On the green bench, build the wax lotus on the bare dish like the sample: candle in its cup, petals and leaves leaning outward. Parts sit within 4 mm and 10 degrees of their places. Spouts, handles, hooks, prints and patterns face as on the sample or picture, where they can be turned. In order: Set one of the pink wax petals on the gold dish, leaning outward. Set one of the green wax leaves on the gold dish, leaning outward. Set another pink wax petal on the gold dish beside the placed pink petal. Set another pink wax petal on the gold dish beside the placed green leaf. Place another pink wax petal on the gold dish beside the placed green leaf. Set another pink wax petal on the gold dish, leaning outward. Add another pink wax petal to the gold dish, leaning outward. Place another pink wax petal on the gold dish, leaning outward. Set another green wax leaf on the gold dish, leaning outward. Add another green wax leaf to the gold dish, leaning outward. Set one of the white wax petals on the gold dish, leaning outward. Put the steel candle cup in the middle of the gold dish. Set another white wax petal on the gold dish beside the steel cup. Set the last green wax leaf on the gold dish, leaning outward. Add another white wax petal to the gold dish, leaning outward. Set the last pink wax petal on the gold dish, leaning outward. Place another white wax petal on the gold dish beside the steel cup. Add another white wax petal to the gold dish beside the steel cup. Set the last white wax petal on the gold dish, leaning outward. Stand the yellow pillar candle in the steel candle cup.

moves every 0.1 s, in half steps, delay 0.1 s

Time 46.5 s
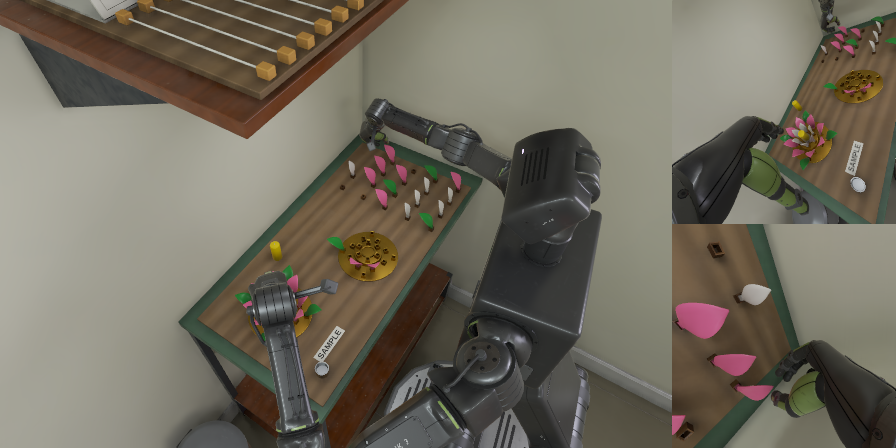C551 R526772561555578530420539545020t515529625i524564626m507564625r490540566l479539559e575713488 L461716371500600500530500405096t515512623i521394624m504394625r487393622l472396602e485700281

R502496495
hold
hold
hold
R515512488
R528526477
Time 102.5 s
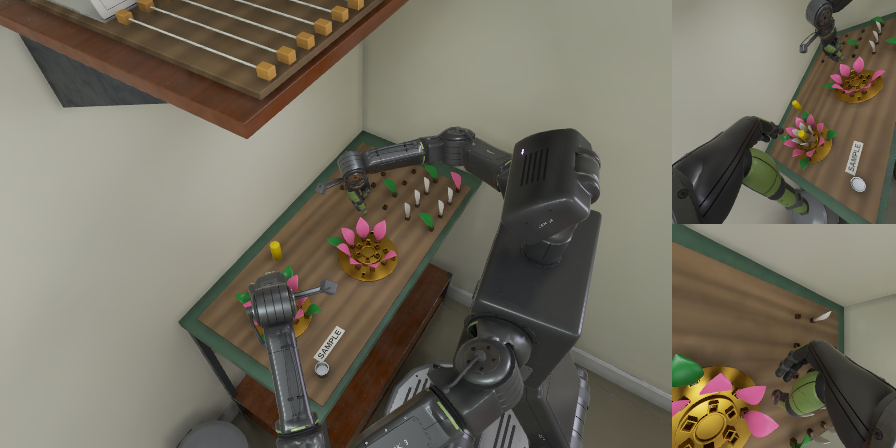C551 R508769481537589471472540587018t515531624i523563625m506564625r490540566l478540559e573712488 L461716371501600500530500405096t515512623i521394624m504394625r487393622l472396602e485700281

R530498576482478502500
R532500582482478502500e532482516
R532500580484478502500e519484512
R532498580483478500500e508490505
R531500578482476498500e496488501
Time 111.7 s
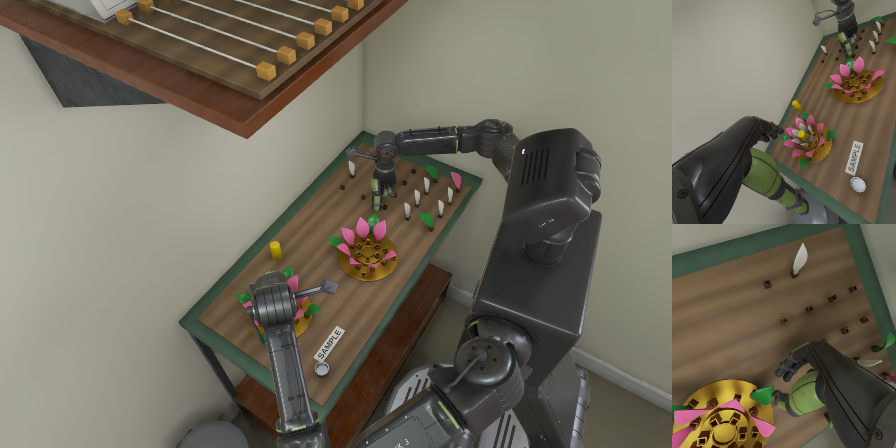C551 R519774487492576435507565575019t515530625i524564625m507564626r490541565l478540557e598712493 L461716371500600500530500405096t515512623i521394624m504394625r487393622l472396602e485700281

R540496551498466501500r500499501
R548498561499466498500
R551498562499466498500
R551498562500466500500l501499501
R551498562500466500500
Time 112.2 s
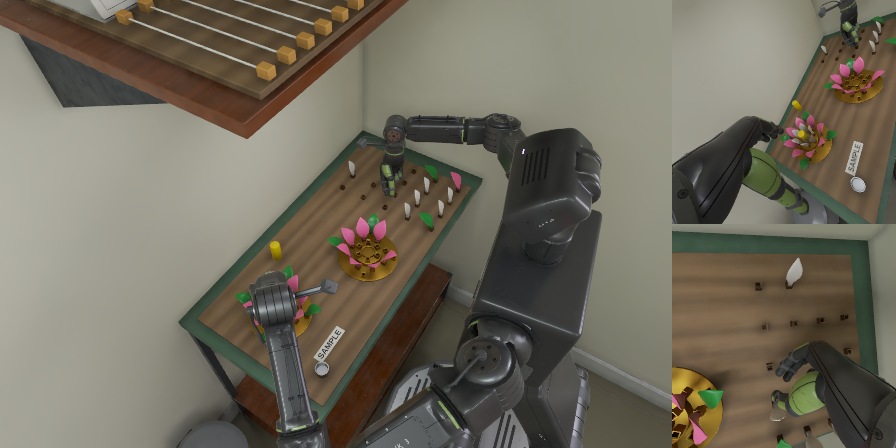C551 R532774503513575435483567573020t515530625i524565625m507564626r490540566l478540559e602708494 L461716371500600500530500405096t515512623i521394624m504394625r487393622l472396602e485700281

R551498564499466498500
R551498562499466498500
R553498562499464498500
R552498560499464498500
R550498560500466500500
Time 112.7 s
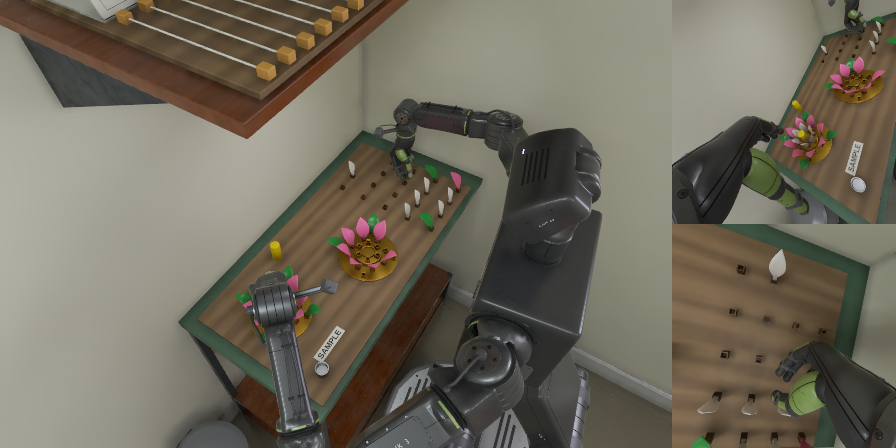C551 R546774522534574442461567563020t515530625i524565625m507564626r490540566l479539560e603707495 L461716371500600500530500405096t515512623i521394624m504394625r487393622l472396602e485700281

R547498557500466500500
R544500550499466498500
R533506537501466497500
R522512526501466497500
R511514513499474498500
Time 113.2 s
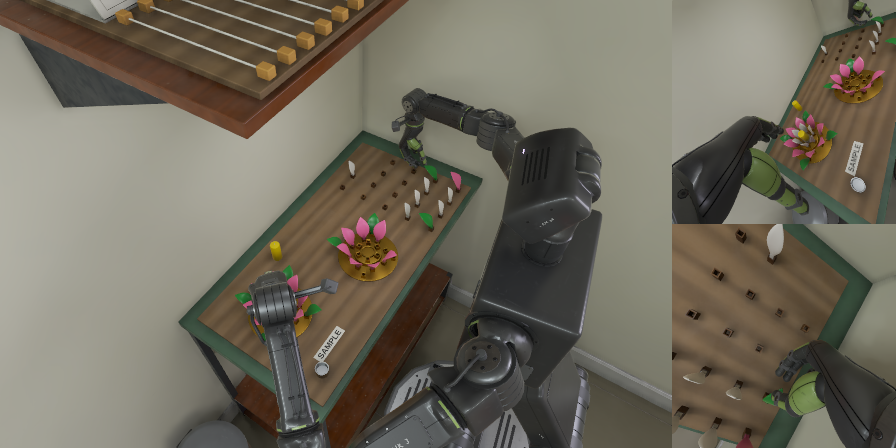C551 R558776537551573455443568547020t515530625i524565625m507564626r490540566l479539560e598707495 L461716371500600500530500405096t515512623i521394624m504394625r487393622l472396602e485700281

R505512502502484499500
R501504497502492499500
hold
hold
R501498497
R505498496
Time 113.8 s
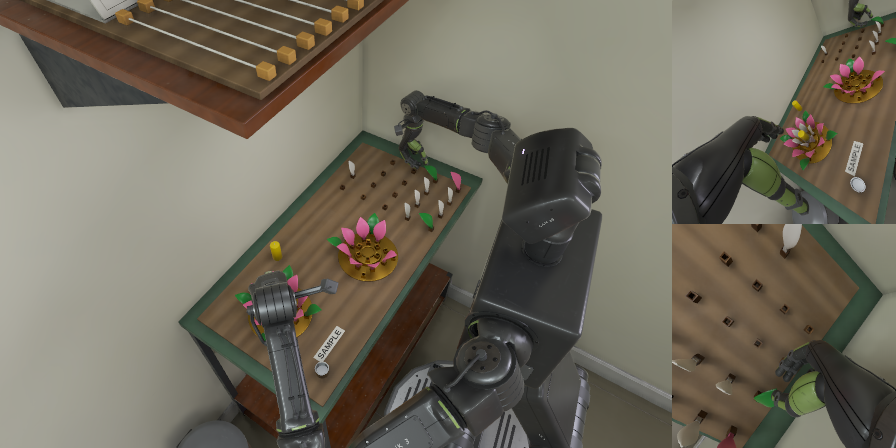C551 R559778539556573461439568541020t515530625i524565625m507564626r490540566l479539560e595708494 L461716371500600500530500405096t515512623i521394624m504394625r487393622l472396602e485700281

R517504487
R528508479500500500500e542494504
R533510475
R532512476t500506500i500495500m500494500
R525512480
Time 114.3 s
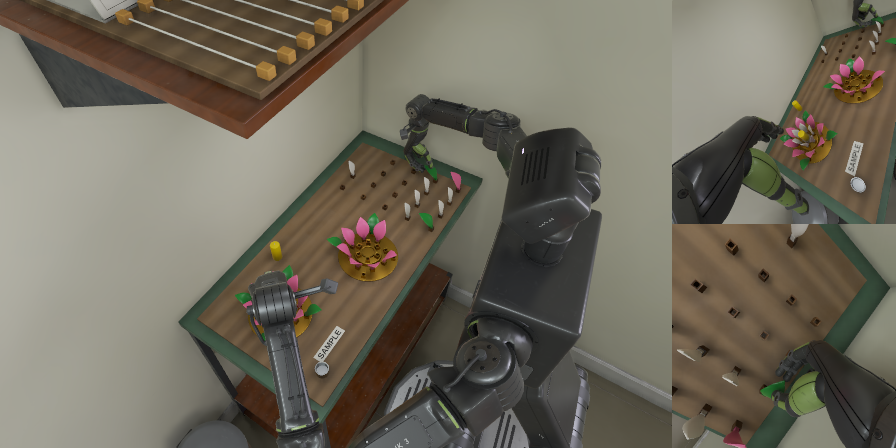C551 R564780535556573461439569540020t515530625i524565625m507564626r490540566l479539560e603707495 L461716371500600500530500405096t515512623i521394624m504394625r487393622l472396602e485700281

R516510486t500506500i500494500m500494500
Rt500500499i500494500m500494500
R503500497t500499500i500494500m500494500
Ri500494500m500494500
Rt500502499i500498499m500499499
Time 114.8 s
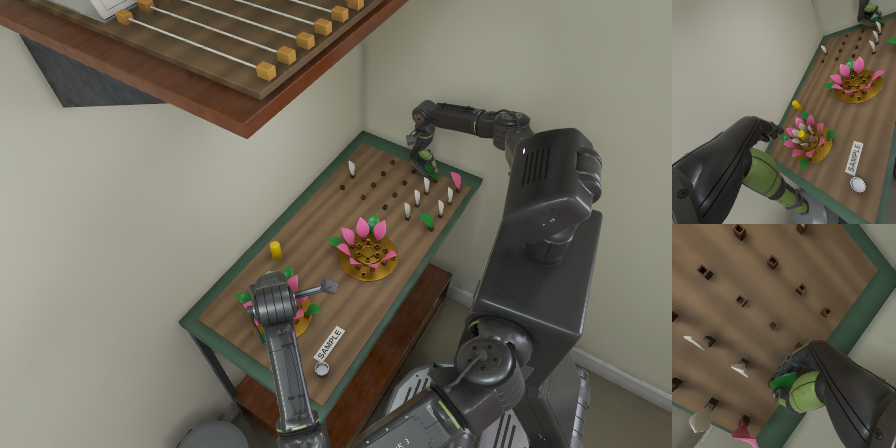C551 R568783532556573461439569540007t515533624i524556626m507555626r490540566l479539560e608706494 L461716371500600500530500405096t515512623i521394624m504394625r487393622l472396602e485700282

R501496497t501508498i499498499m499498498r500500499l500501499
Rt501513496i498496498m499496497r500500497l500500497
Rt501514496i498494498m499493497l501500497
R501494497r500500497l501500497
R500490500t502513496i499493498m500492497r500500497l501501497
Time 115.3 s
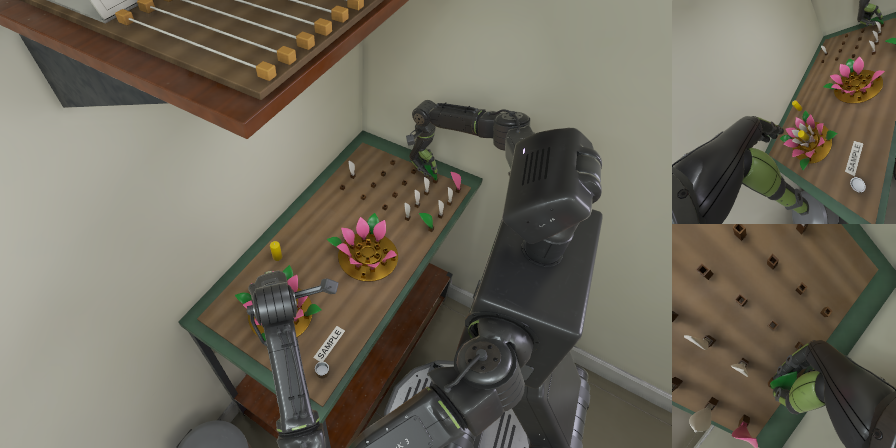C551 R568783532556573461440569540003t515536624i523553625m506553625r490540563l479539558e608706494 L461716371500600500530500405096t515512623i521394624m504394625r487393622l472396602e485700282

R500486500i499493497r500500497
R501482497t501513496r500500497l500500498
R500478496m499493496r500500497l500500498
R500474496500498500500
R496468489500494500500i499495498r499501498l500501498
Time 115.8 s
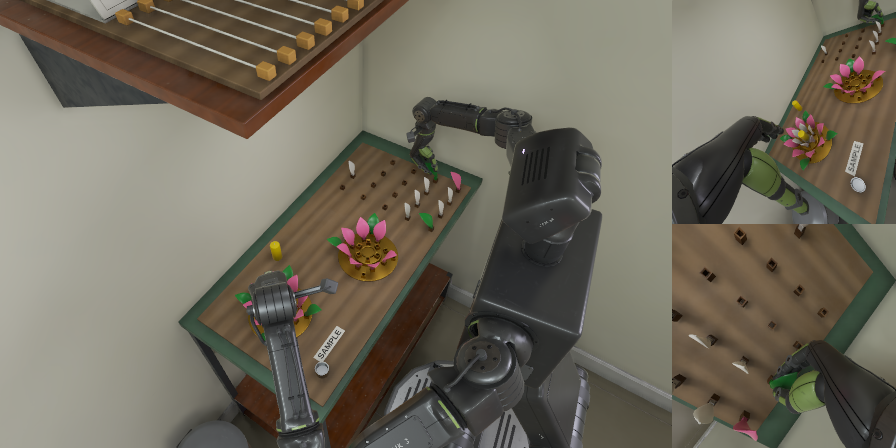C551 R568780532556573461439569540002t515535624i524553625m507553626r491540559l479540554e609705495 L461716371500600500530500405096t515512623i521394624m504394625r487393622l472396602e485700281

R488460479500486500500
R480444463500476500500
R471432449500468500500r500501499l500501499
R470440447500472500500
R474456452500478500500
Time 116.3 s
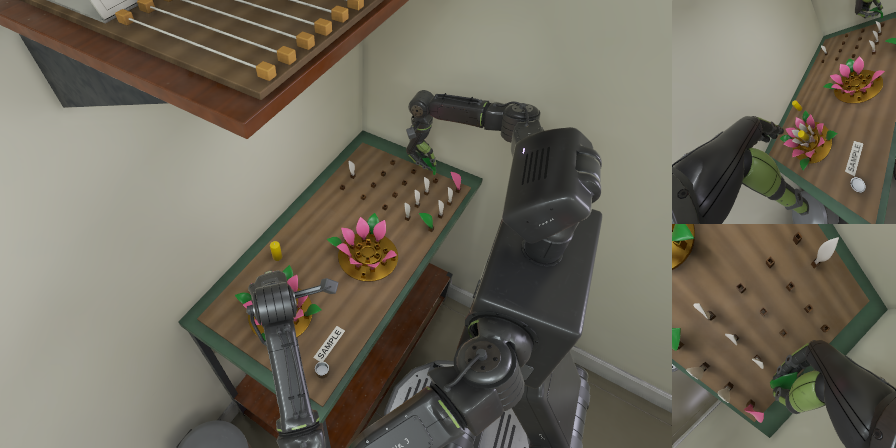C551 R564767525562573472433568529002t515535624i524553625m506552625r490541557l479541552e613700495 L461716371500600500530500405096t515512623i521394624m504394625r487393622l472396602e485700281

R475462456500482500500r500502499
R475464454498480501500
R465470438498474501500
R454478421501466502500
R451488414501462502500e469508503
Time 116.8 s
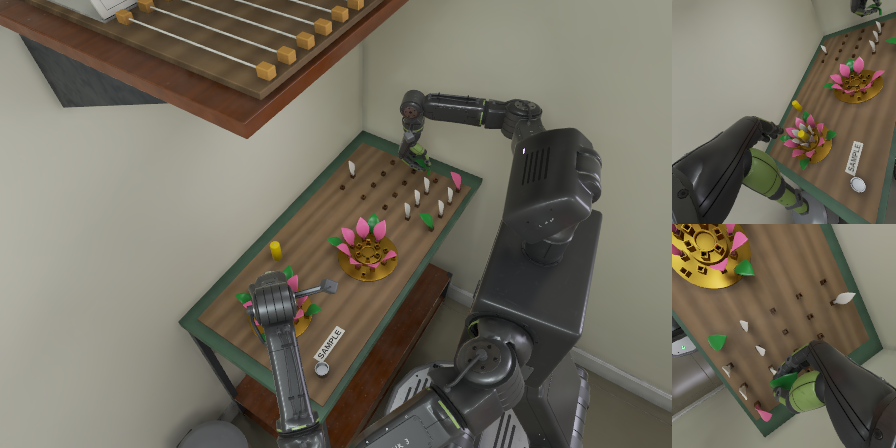C551 R556757512567573486428568513002t515535624i524553625m506552625r490543556l478542551e612699496 L461716371500600500530500405096t515512623i521394624m504394625r487393622l472396602e485700282

R452496411500462500500
R451498414500464500500
R452498415498464501500
R454498415498462501500
R453498413501462502500
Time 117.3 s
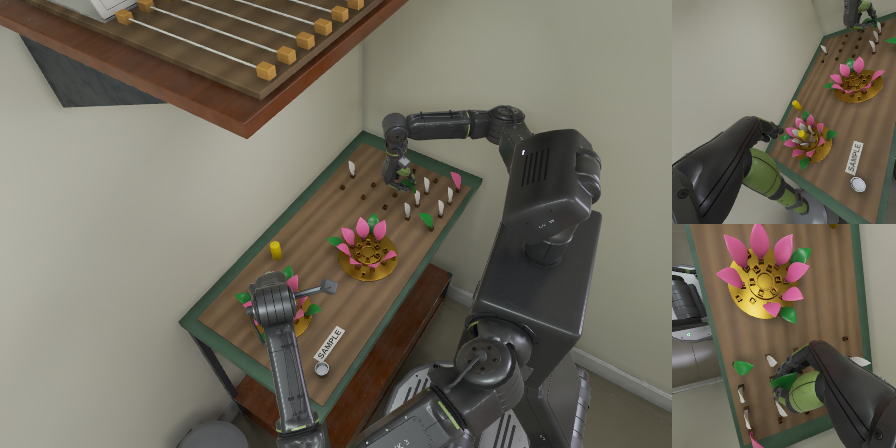C551 R542756489567574510427567487002t515535624i524553625m506552625r490543556l478542551e602703496 L461716371500600500530500405096t515512623i521394624m504394625r487393622l472396602e484700282

R453496413501464502500
R454496415498464501500
R454498415498462501500
R454498417498462501500
R454498417499464503500e423498475
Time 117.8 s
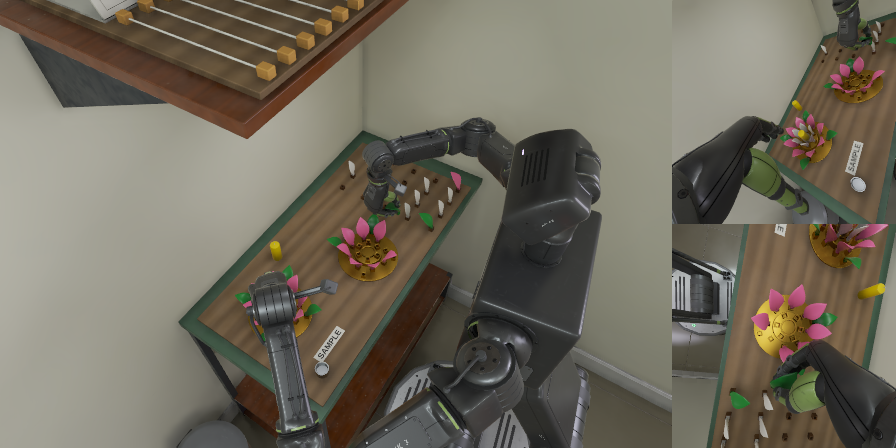C551 R529756466558575533436566461002t515535624i524553625m506552625r490543556l478542551e583710492 L461716371500600500530500405096t515512623i521394624m504394625r487393622l472396602e485700282

R456498416501464502500e423486475
R456498416501462502500e422494467
R457500418498464501500
R458498422498464501500e429496458
R460500425499462503500e432480459
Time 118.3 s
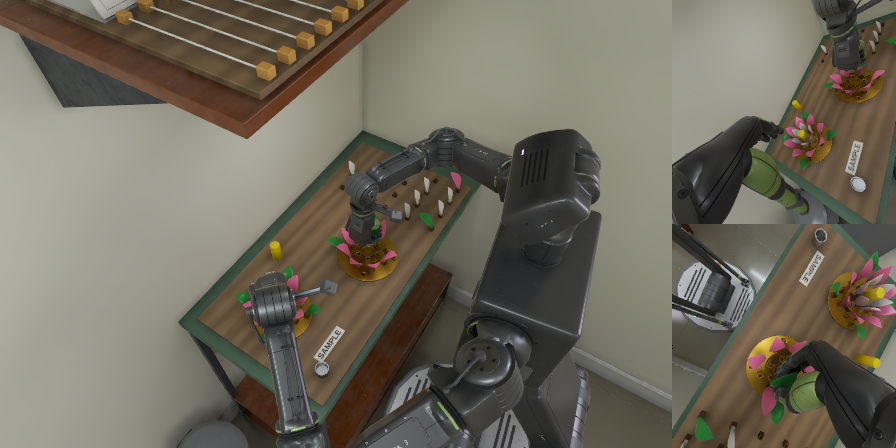C551 R515756444542576550454565440002t515535624i524553625m506552625r490543556l478542551e562710483 L461716371500600500530500405096t515512623i521394624m504394625r487393622l472396602e485700281

R469512439499462503500
R479526454498464501500
R490544474498464501500
R500558487499468503500
R503562497499480503500
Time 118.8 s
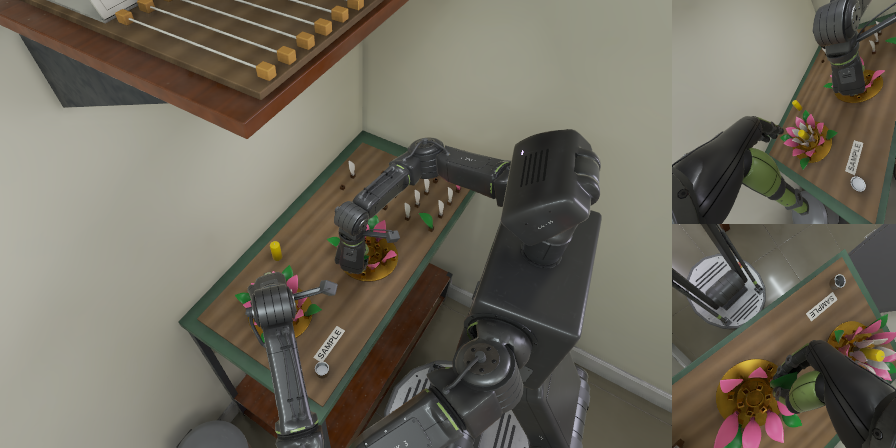C551 R507762429521577561477564427002t515535624i524553625m506552625r490543556l478542551e550709474 L460716371501600500530500405096t515512623i521394624m504394625r487393622l472396602e485700281

R502556499498490501500
R502542499
R503526501500498500500t500514495
R503510501
hold
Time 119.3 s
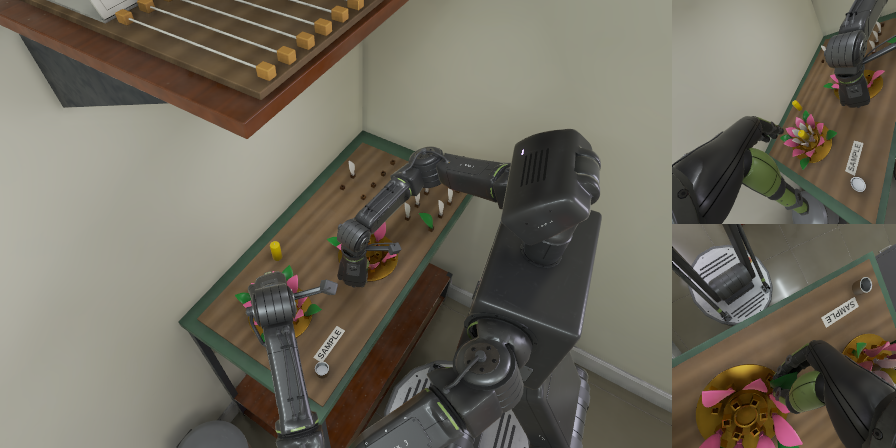C551 R506775428514577562485563424002t515535624i524553625m506552625r490543556l478542551e551716472 L460716371500600500530500405096t515512623i521394624m504394625r487393622l472396602e485700281

hold
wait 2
R503498503
R504500505
hold
hold
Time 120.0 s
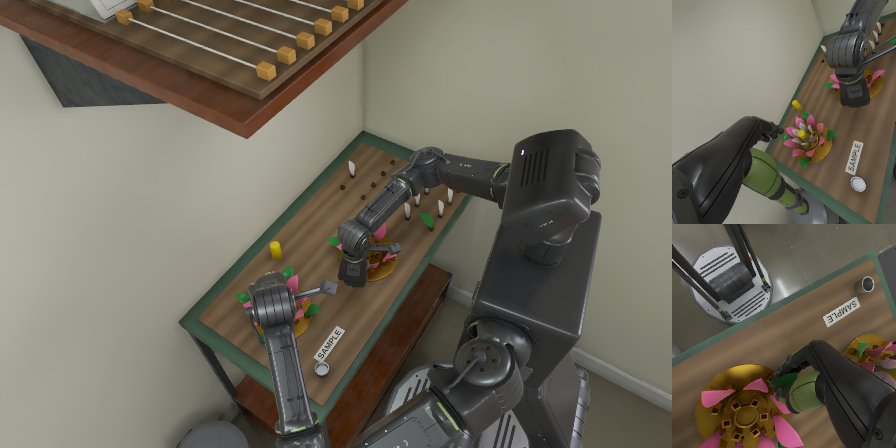C551 R507776429514577562485563424002t515536624i524553625m506553625r490543556l478542551e551716472 L460716371501600500530500405096t515512623i521394624m504394625r487393622l472396602e485700281

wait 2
R504500499499500503500
R504502499
R503504501499500503500
R503508501
R503510501
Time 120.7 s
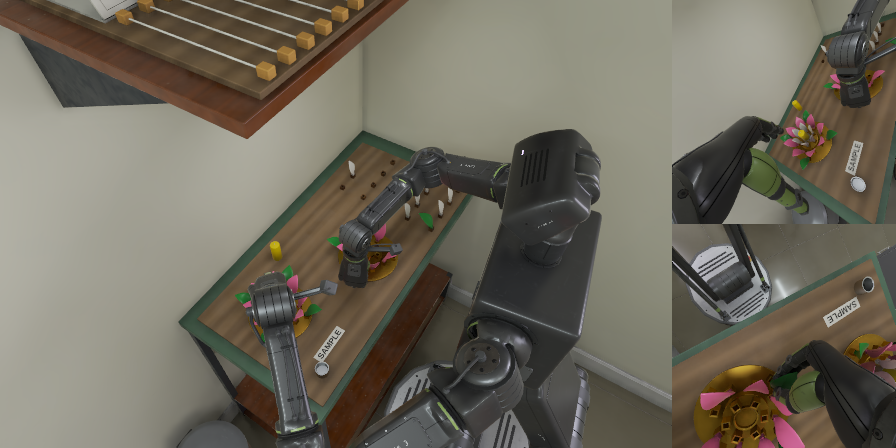C551 R507776429513578561484563424002t515536624i524553625m506553625r490543556l478542551e552716473 L460716371501600500530500405096t515512623i521394624m504394625r487393622l472396602e485700281

R503510501
R502508499
R502508499
R503510501
R503508501
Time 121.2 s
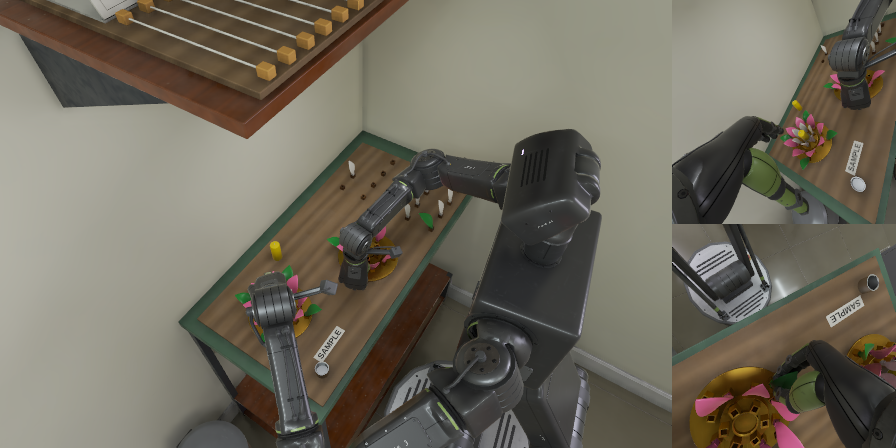C551 R507780429513578561484563424002t515536624i524553625m506553625r490543556l478542551e552718472 L460716371501600500530500405096t515512623i521394624m504394625r487393622l472396602e485700281

hold
hold
hold
R502498499t500507498i499497499m500496498
R501496497t500501500i500499500m500499500
Rt500498500i500502500m500502500
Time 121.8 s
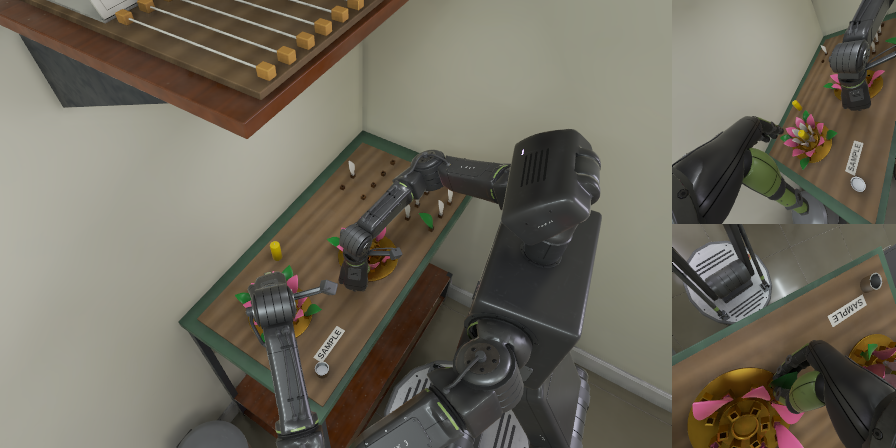C551 R507781429513578561483563424002t515536624i524553625m507553625r490543556l478542551e553718472 L461716371501600500530500405096t515512623i521394624m504394625r487393622l472396602e485700281

R501494497t500496500i500504500m500504500
R502492493t500493499i500511500m500511499r500499502l500499501
R500490487t500494500i500509500r500498504l500499503
R499486479t500499500m500506500r500499503l500499503
R496482472r500499506l501499506
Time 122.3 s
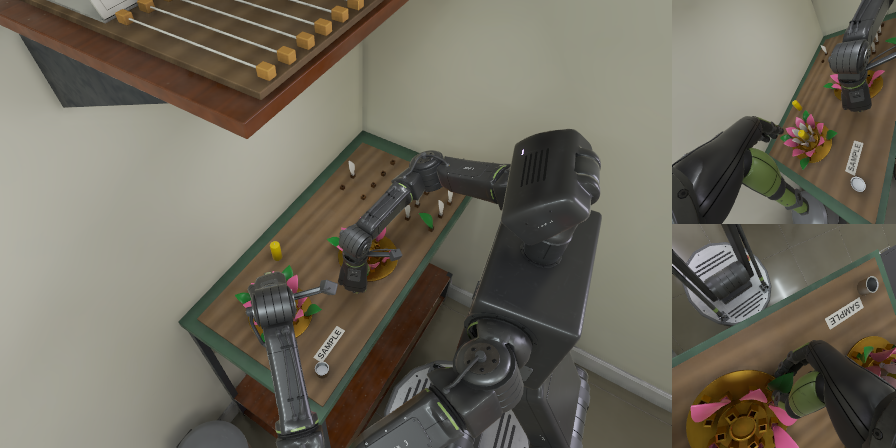C551 R506780427513578561483562424019t514529624i524562625m507563625r490542558l478541552e551718471 L461716371501600500530500405096t515512623i521394624m504394625r487393622l472396602e485700281

R493482464
R493482464l501499504
R498476477499504503500r500500502l500500502
R500464496497512503500r500500502l500500501
R502450516495522504500l500500501
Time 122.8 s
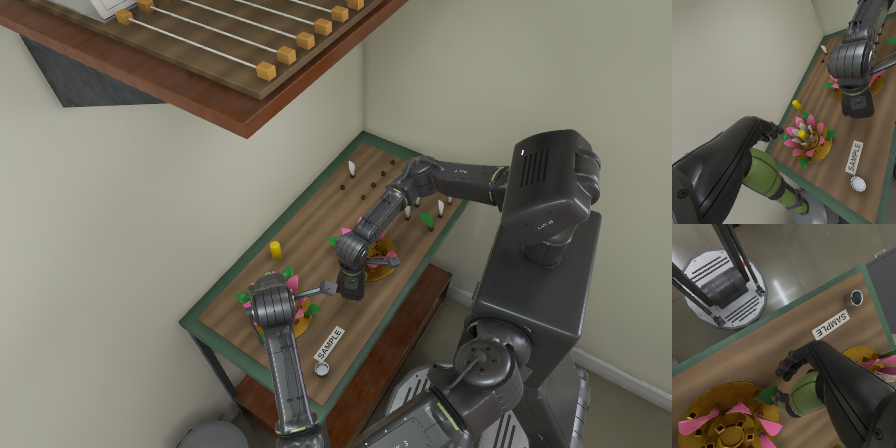C551 R504775418513578561482562424019t515530624i524564625m507564625r490541564l479539559e546717466 L460716371501600500530500405096t515512623i521394624m504394625r487393622l472396602e485700281

R501440532494530507500t500499500r500499501e514472531
R498452552495534508500
R496474570495534508500
R496488587495534508500
R497494597496534508500
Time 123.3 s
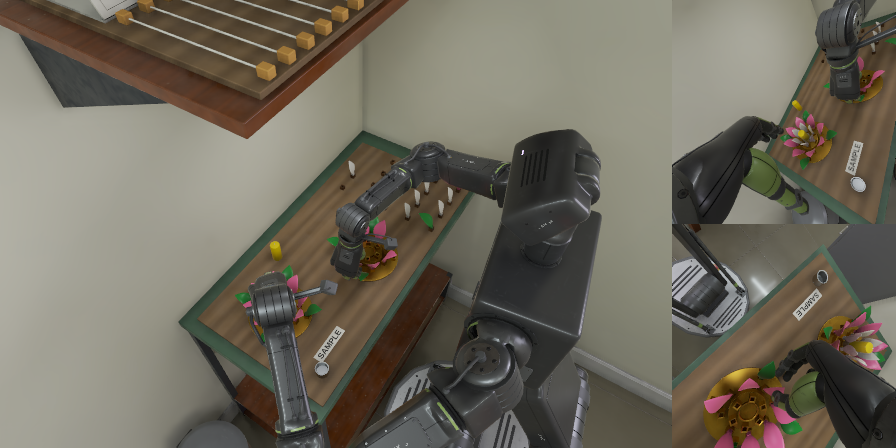C551 R504763429524582552458557429020t514529624i524564625m507564625r490540566l479539560e552712475 L461716371500600500530500405096t515512623i521394624m504394625r487393622l472396602e485700282

R496498599497534510500
R496498599497532510500
R498498599497532510500
R496498599500534511500
R496498599500534511500
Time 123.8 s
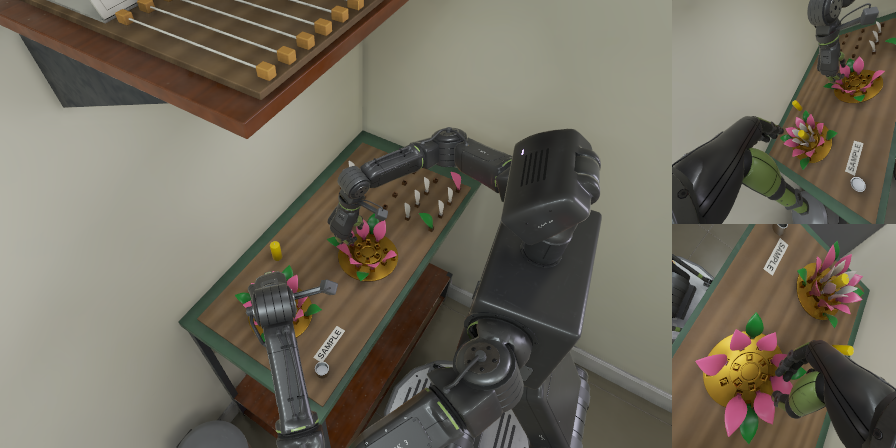C551 R502763456532586540433550445020t514529624i524564625m507564625r490540566l479539560e567710486 L461716371501600500530500405096t515512623i521394624m504394625r487393622l472396602e485700281

R496498599500534511500
R498498599502534510500e529488515
R498498599502532510500e524486513
R495496598502532510500
R495496598504534511500
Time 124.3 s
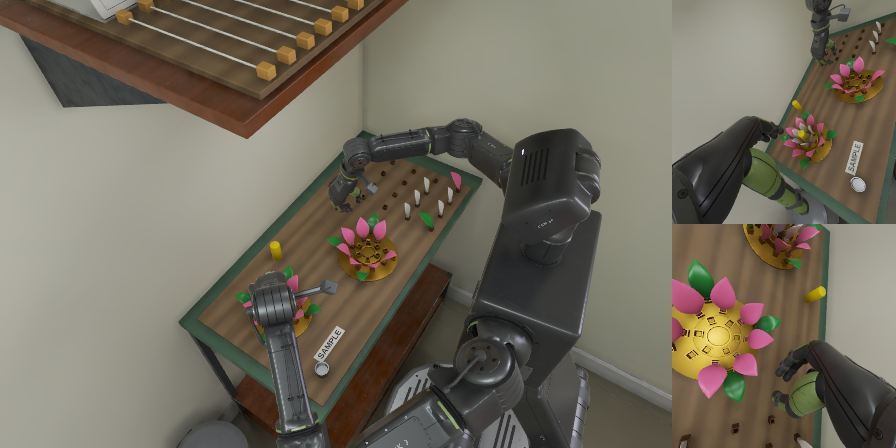C551 R500763483535589529415543471020t514529624i524564625m507564625r490540566l479539560e577707490 L461716371500600500530500405096t515512623i521394624m504394625r487393622l472396602e485700281

R497498597504534511500
R497498597503534509500
R497498597505532509500
R497496597506532511500
R497496597506534511500
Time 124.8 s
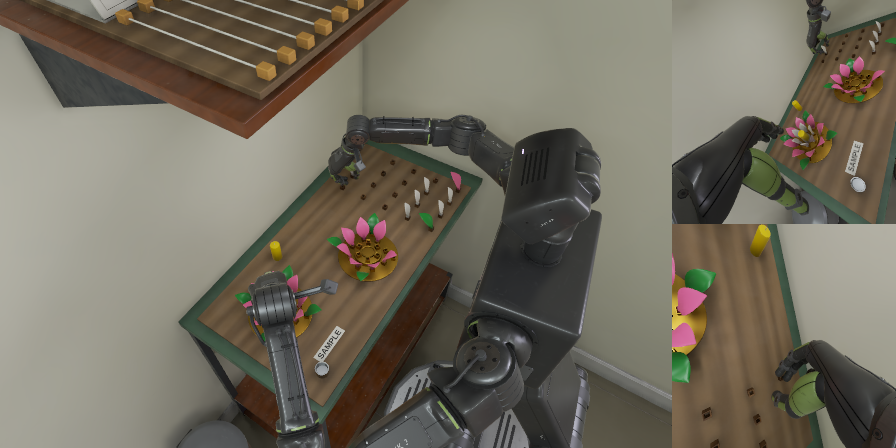C551 R498763510536591520407536502020t514529624i524564625m507564625r490540566l479539560e578706491 L461716371500600500530500405096t515512623i521394624m504394625r487393622l472396602e485700281

R497496595507534508500
R495502585507532508500
R495510574509532507500
R497524556509534507500
R499534537509532507500
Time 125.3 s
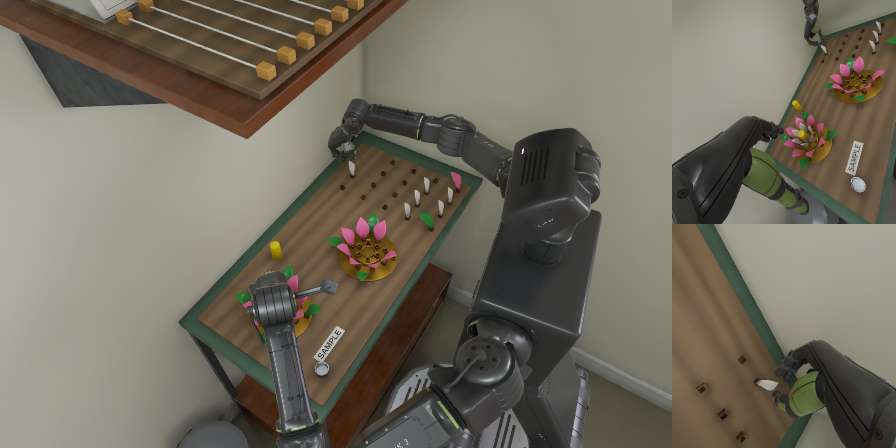C551 R497765536534593514410528534020t514529624i524564625m507564625r490540566l479539560e569705488 L461716371500600500530500405096t515512623i521394624m504394625r487393622l472396602e485700281

R500532517508524505500
R501522504506516504500
hold
R501500497
hold
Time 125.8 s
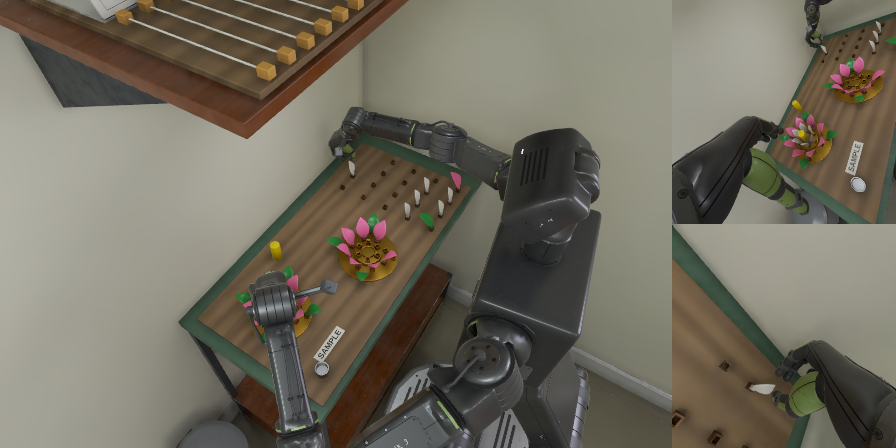C551 R496772541533594512418522552020t514529624i524564625m507564625r490540566l479539560e565707485 L461716371500600500530500405096t515512623i521394624m504394625r487393622l472396602e485700281

hold
hold
hold
R502496495
hold
R505498496
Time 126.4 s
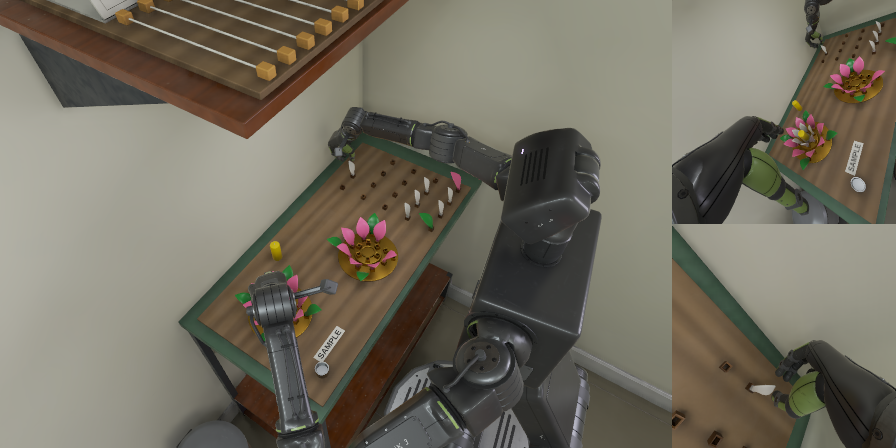C551 R496772541532594512418522552020t514529624i524564625m507564625r490540566l479539560e565707485 L461716371500600500530500405096t515512623i521394624m504394625r487393622l472396602e485700281

R503498497
hold
hold
R506510493502500499500
R513524489
R515530488
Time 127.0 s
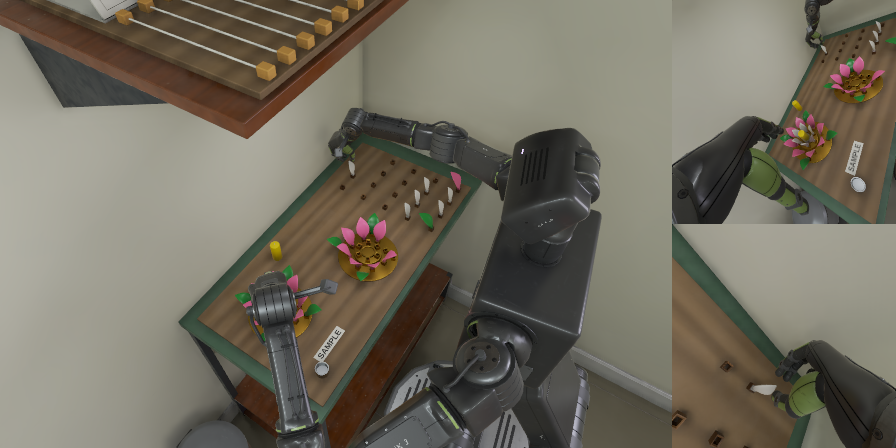C551 R496773540533594512418522552020t514529624i524564625m507564625r490540566l479539560e566708485 L461716371500600500530500405096t515512623i521394624m504394625r487393622l472396602e485700281

R514526491t501504500i500496500m500495500
R510520492
R507516495t500504500i500496500m500494500
R503508497t500504500i500495500m500494500
Rm500494500
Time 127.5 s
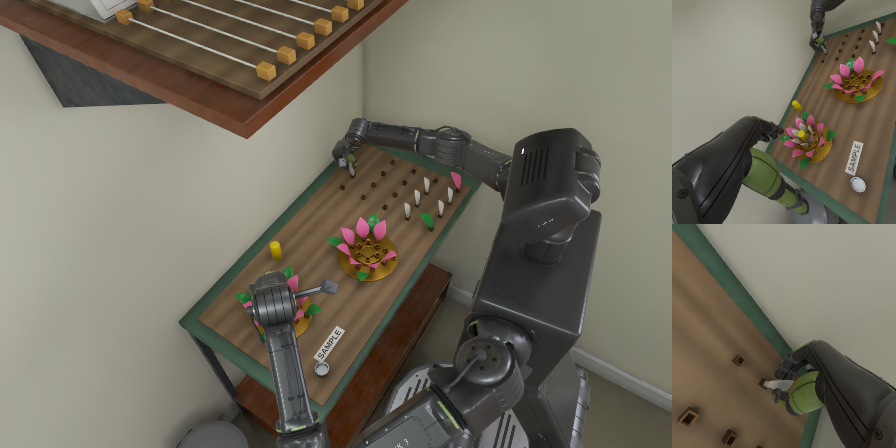C551 R499780539533594513418522553012t515533624i524560625m507559626r490540566l479539560e568712485 L461716371500600500530500405096t515512623i521394624m504394625r487393622l472396602e485700281

Rt500504500i500495500m499494500
Rt500504500i500495500m499495499
Rt500499500i500495500m500499499
Rt500503499i499499500m500497499
Rt501509497i498498499m500495498r500501499l500500498
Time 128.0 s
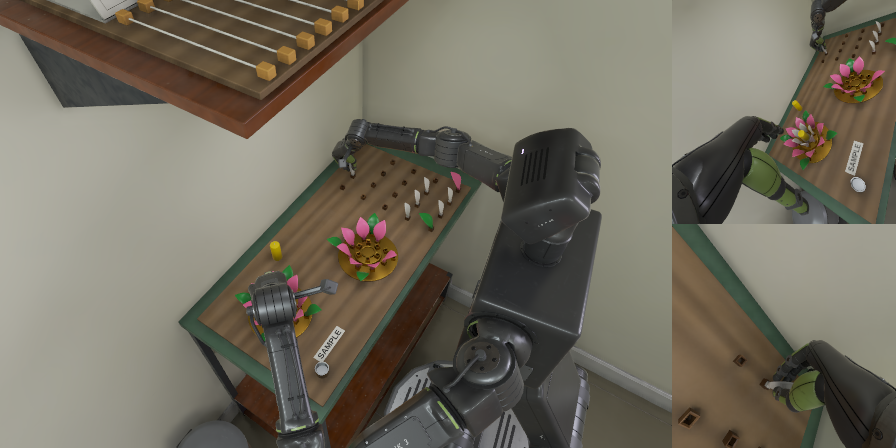C551 R499781538533594513418522552003t515535625i525554626m506553626r490540566l479539560e568712485 L461716371500600500530500405096t515512623i521394624m504394625r487393622l472396602e485700281

R504494499t502515495i498496498m499493497r500500497l501500497
R504492499t502515495i499495497m499493496e495490504
R503486497i499494497m499492496r500500497l501501497
R501478497502502499500t501514495r500500497
R501474497r500500497l500500498
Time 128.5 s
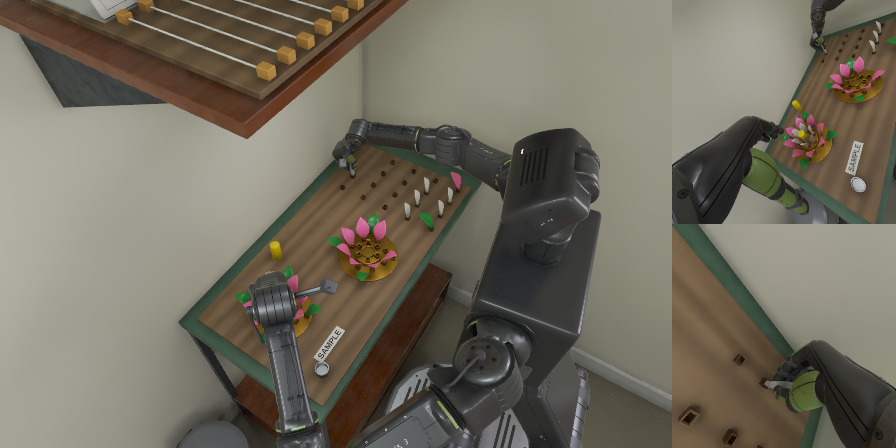C551 R499780538533594513418522552001t515537624i524554625m506553626r490540563l479539556e569711486 L461716371501600500530500405096t515512623i521394624m504394625r487393622l472396602e485700281

R501474497500498500500r500500497l500500498
R504468492500492500500
R504462488500486500500r500501497l500501498
R506446481500476500500
R509432473500468500500
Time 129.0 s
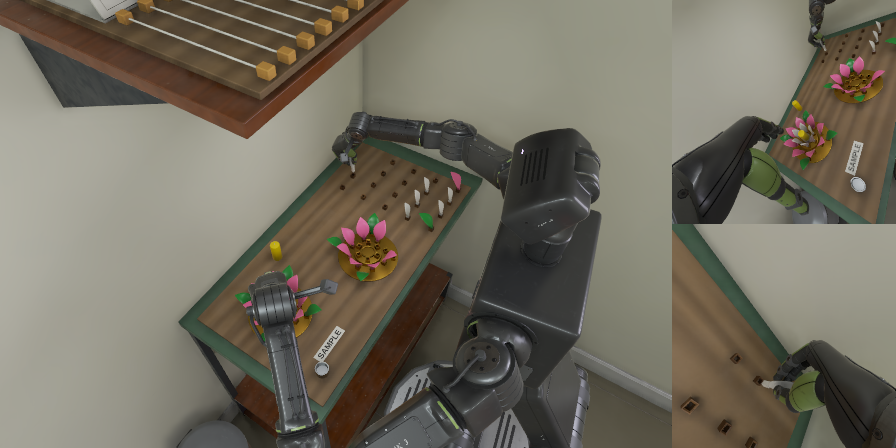C551 R499772537533593515415522548001t515537624i524554625m506553626r491540558l479540553e573708489 L461716371500600500530500405096t515512623i521394624m504394625r487393622l472396602e485700281

R510432464498464501500r499501499l500501499
R510446458498464501500
R511468455500464500500
R511488455500464500500t500513496r500501499l500500499
R511496455497462499500
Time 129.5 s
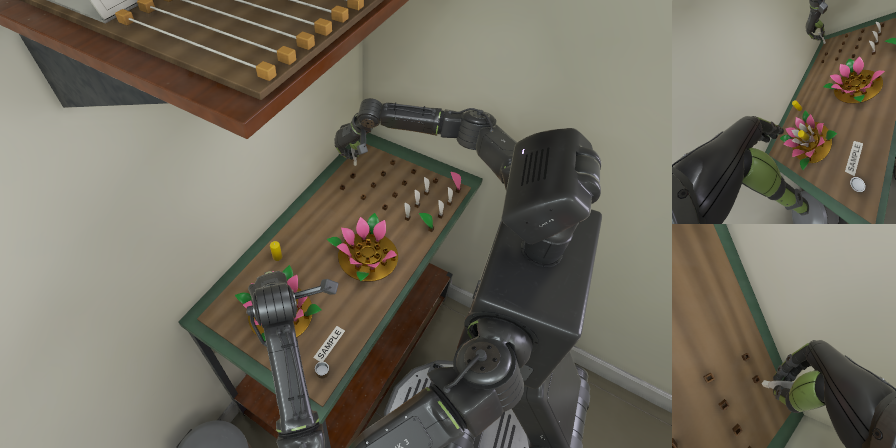C551 R501758528525593525404521518001t515537624i524554625m506553626r490542557l478542552e585704494 L461716371500600500530500405096t515512623i521394624m504394625r487393622l472396602e485700281

R511498455497462499500
R511498455500464500500
R512498457500464500500
R512498457498462501500
R512498457498464501500
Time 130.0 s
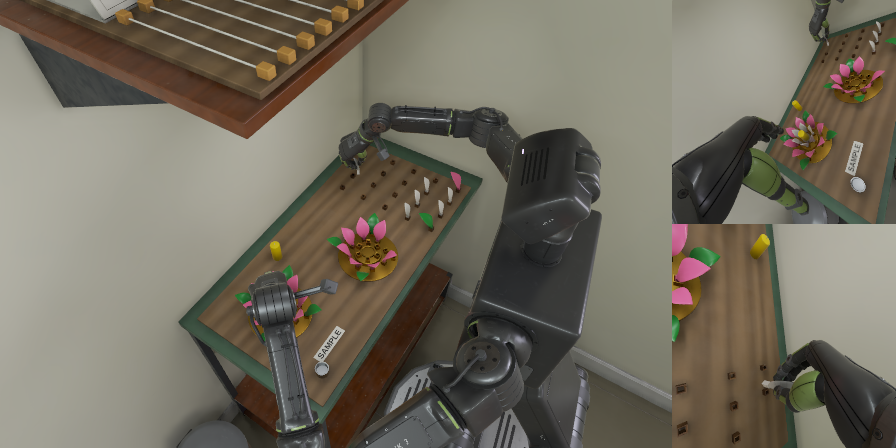C551 R504757516515594532404521483001t515537624i524554625m506553626r490542556l478541551e593704495 L461716371501600500530500405096t515512623i521394624m504394625r487393622l472396602e485700281

R512498457500464500500
R512498457500464500500
R510498458498462501500e511494502
R510498458498462501500
R512496457500464500500
